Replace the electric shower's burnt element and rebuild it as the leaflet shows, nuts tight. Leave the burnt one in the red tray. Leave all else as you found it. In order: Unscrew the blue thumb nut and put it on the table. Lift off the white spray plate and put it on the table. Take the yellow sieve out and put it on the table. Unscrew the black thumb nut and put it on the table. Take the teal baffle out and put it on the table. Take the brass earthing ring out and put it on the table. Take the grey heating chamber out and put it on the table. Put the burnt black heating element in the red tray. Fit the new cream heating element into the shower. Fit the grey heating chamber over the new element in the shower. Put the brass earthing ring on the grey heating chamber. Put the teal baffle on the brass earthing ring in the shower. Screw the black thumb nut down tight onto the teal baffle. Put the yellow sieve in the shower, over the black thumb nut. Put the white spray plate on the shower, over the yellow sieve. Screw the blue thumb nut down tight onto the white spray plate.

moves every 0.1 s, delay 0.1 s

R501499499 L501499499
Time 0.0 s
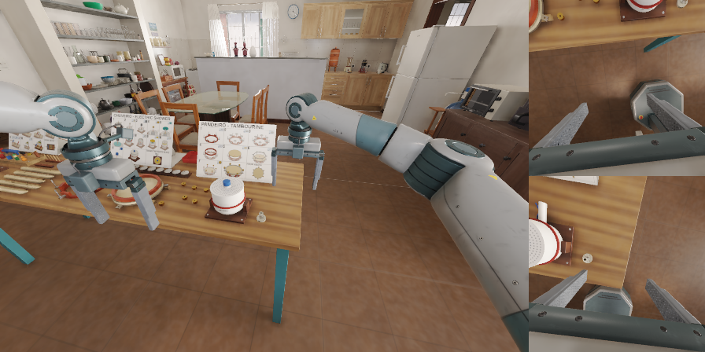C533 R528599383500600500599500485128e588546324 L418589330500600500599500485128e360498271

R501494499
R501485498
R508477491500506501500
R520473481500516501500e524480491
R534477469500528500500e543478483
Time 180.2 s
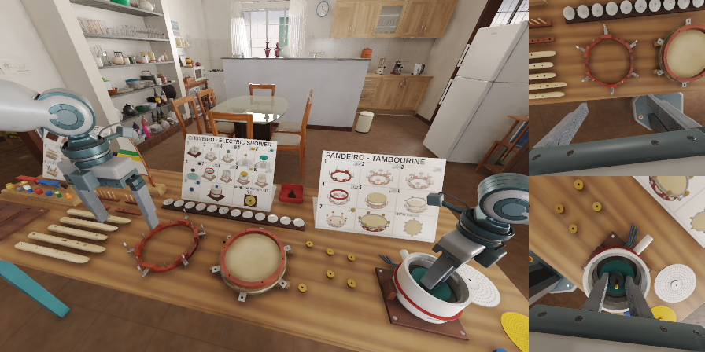C533 R607619311500600500590500544036e665556249 L417588330500600500599500485128e360497272

R500499499500498499463
hold
hold
hold
R500499499500504500500
R500499499500522500500
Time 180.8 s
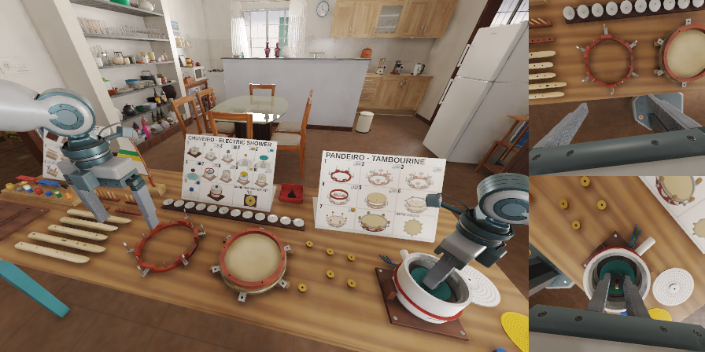C533 R607619311500600500590500544028e665556249 L417588330500600500599500485128e360497272

R500499499500543500500e500498502
R500500499500558500500
R500500499500563500500
R500500499500565500500
R500499499500565500500e500499502
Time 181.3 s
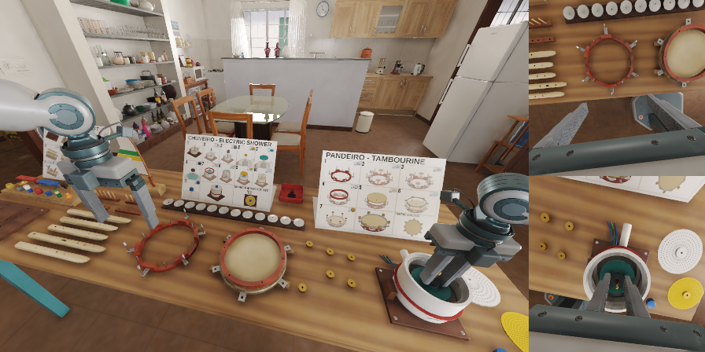C533 R607619311500600500591500459028e665556249 L417588330500600500599500485128e360497272

R500499499500566500500
R500499499500566500500
R500499499500566500500
R500500499500566500500e500499502
R500500499500566500500
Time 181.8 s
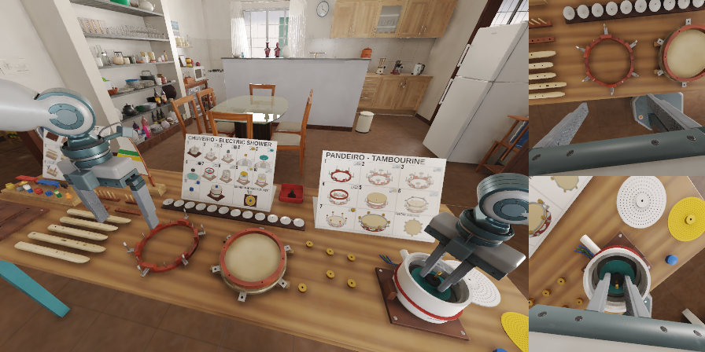C533 R607619311500600500526500403028e665556249 L417588330500600500599500485128e360497272

R500500499500566500500
R500499499500566500500
R500499499500566500500e500498500 Le501501502
R500499499500565500500
R500499499500565501500
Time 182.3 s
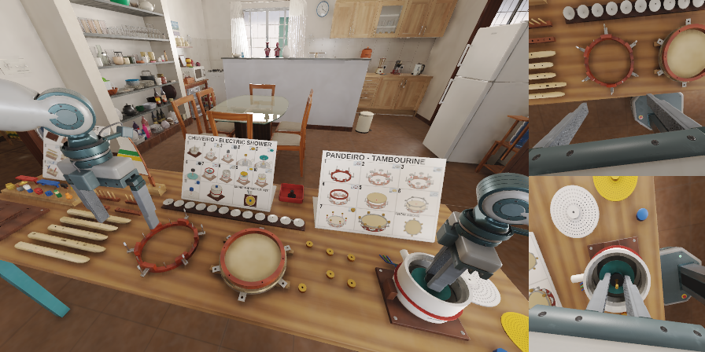C533 R607619311500600500434500425028e665555250 L417588330500600500599500485128e360497272

R500499499500566501500
R500499499500566500500e501500500
R500500499500566500500
R500500499500566500500
R500500499500566500500e500498500 Le501500501
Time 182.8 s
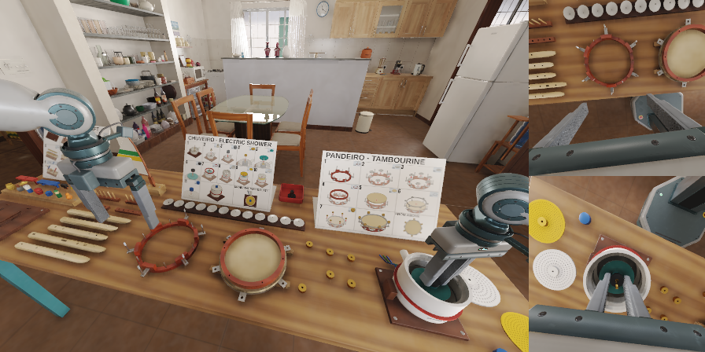C533 R607619311500600500401500513028e665556250 L417588330500600500599500485128e360498272

R500500499500566500500
R500500499500566500500
R500499499500566500500
R500499499500565500500
R500499499500565500500e501499500
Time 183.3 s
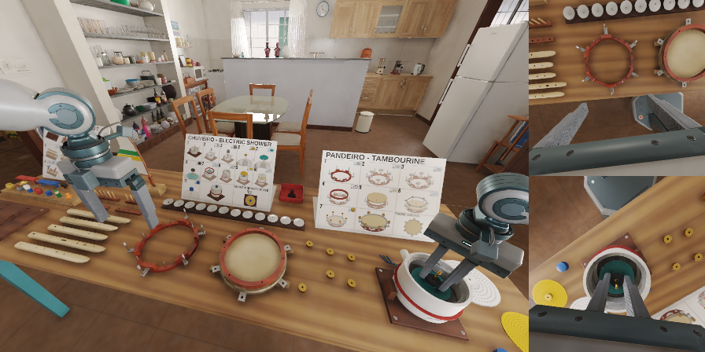C533 R607619311500600500465500593028e665556250 L417588330500600500599500485128e360497272

R500499499500566500500
R500500499500562500500
R500499499500544500500
R500499499500523500500
hold
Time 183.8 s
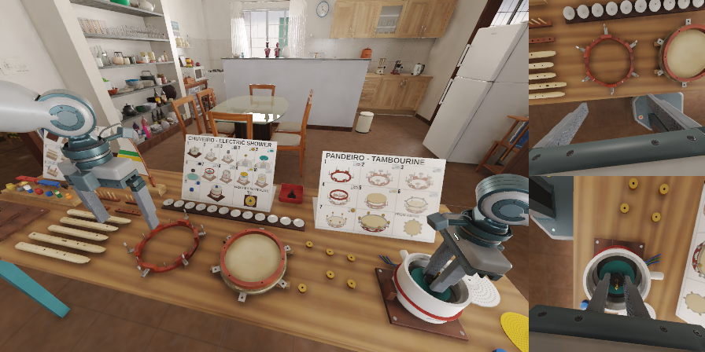C533 R607619311500600500531500595028e665556250 L417588330500600500599500485128e360498272

hold
hold
hold
R500499499500500500510
R500499499500500500508
hold
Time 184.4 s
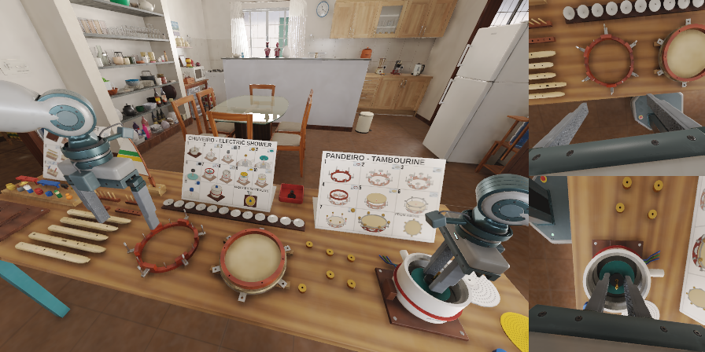C533 R607619311500600500532500595038e665556250 L417588330500600500599500485128e360498272

hold
R500500499500489500500
R500500499500468500500e500498501 Le501500501
R500499499500449500500
R499499499501438500500
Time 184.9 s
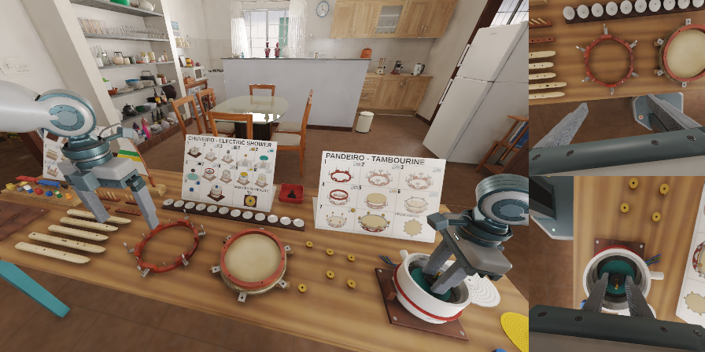C533 R607619311500600500511500599036e665556250 L417588330500600500599500485128e360498272

R499499500501435500500
R500499499500434500500e500499501 Le502500502
R500499499500435500500
R500499499500435500500
R500499499500434500500
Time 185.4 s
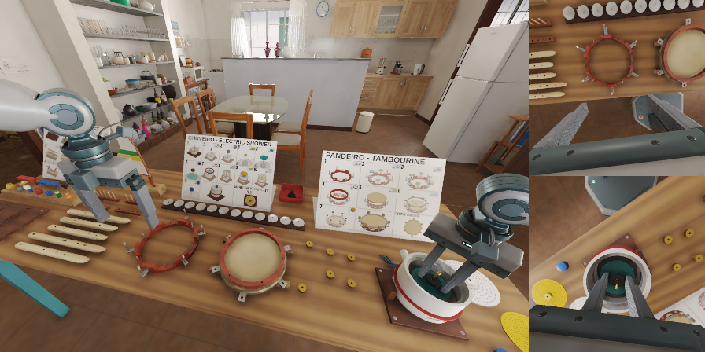C533 R607619311500600500418500558036e665555250 L417588330500600500599500485128e360497272

R500499499500434500500
R500499500500434500500e501500501
R500499499500434500500
R499500499500434500500
R499499499500434500500
